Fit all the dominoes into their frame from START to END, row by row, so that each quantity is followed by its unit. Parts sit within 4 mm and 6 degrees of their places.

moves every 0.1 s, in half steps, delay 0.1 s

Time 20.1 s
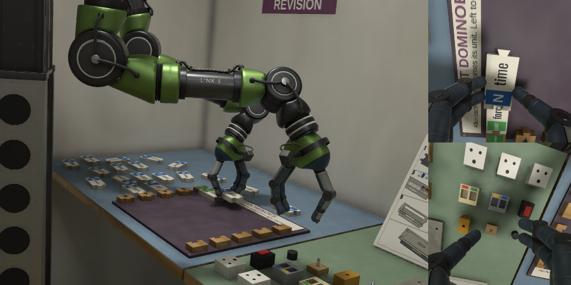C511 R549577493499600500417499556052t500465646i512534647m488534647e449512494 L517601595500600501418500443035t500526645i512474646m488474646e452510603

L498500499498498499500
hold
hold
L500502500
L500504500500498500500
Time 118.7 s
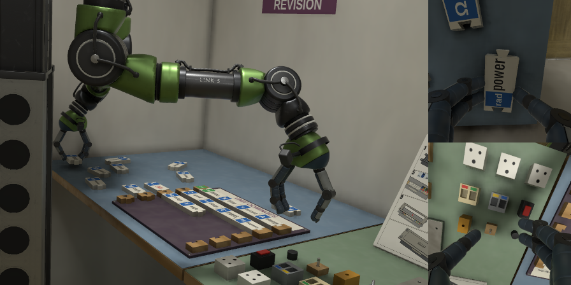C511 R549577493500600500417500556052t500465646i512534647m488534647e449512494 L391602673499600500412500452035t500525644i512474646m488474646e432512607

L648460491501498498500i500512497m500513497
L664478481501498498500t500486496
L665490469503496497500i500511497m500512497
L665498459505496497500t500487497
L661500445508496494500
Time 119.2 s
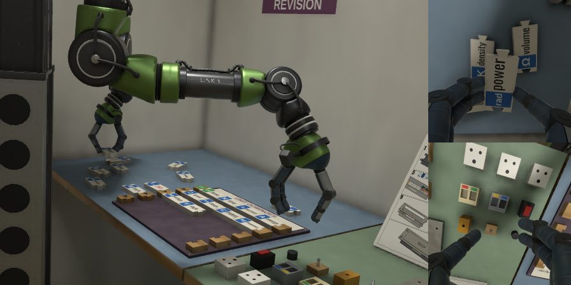C511 R549577493499600500417500556052t500465646i512534647m488534647e449512494 L422595670499600502413500450035t500526644i512474646m488474646e434512597

L658500435511496493500i500510498
L651500423510496489500t500488496m500511497
L648500413509496486500i500509498
L640500405502498486500t500489497m500510497
L634500396498498487500
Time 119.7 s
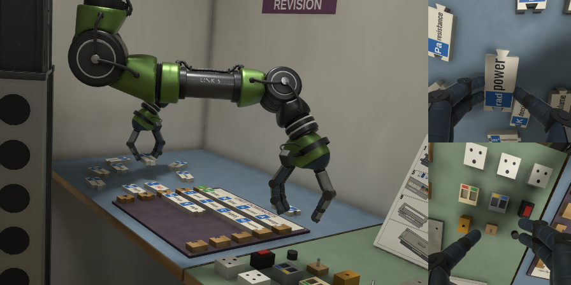C511 R549577493499600500417500556052t500465646i512534647m488534647e449512494 L455595655503600509415508448035t500526645i512473646m488474646e427511590

L627500388495498488500
L619500379493496489500
L610500369490496491500
L603500363490496493500
L592500358489498494500
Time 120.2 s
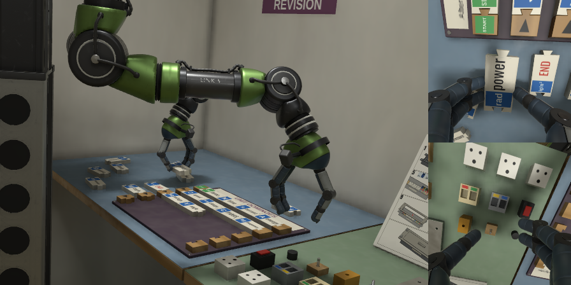C511 R549577493499600500417500556052t500465646i512534647m488534647e449512494 L482595631509599507416512446035t500526645i512474646m488474646e421511594

L584500351489498496500
L573500345487498500500
L564500340489496503500
L553500336491496510500
L542500333494496513500
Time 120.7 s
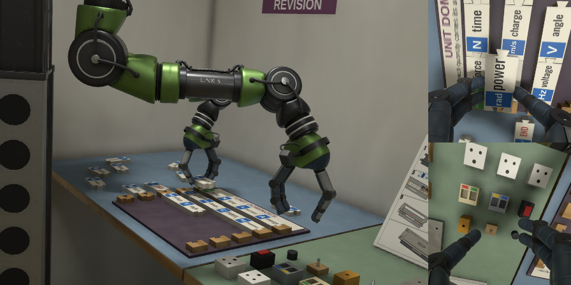C511 R549577493499600500417500556052t500465646i512534647m488534647e449512494 L499595599509600502417508444035t500526645i512474646m488474646e425512602

L530502329496496513500
L518510333496498511500
L510526360498498508500
L502540396
L499536439497498503500
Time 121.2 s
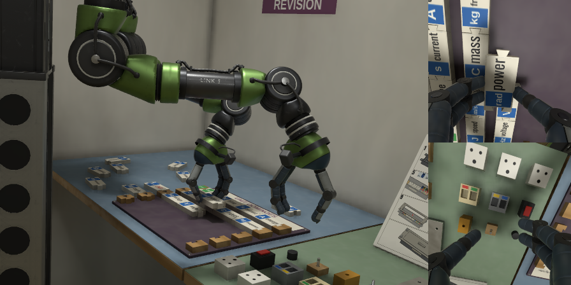C511 R549577492499600500417500556052t500465646i512534647m488534647e449512494 L504598566501600501418501443035t500526645i512474646m488474646e440512601

L497520472497498501500
hold
hold
hold
L498502499
